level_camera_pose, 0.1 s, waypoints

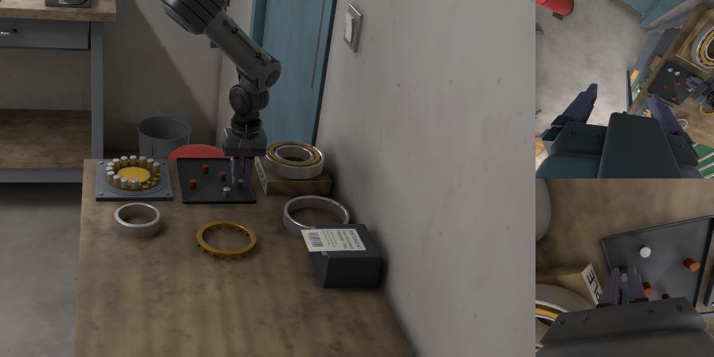R 25 847 1536, 0 100 0, -98 0 -18, 15. L -88 603 1820, 0 100 0, 43 0 -90, 94. Base. Camera 1726, 5 48 88, 99 -10 0
R506712634500600500402500482015 L478651705500600500543500410094 B500500500

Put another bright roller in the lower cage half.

R506711634500600500402500482013 B501499500
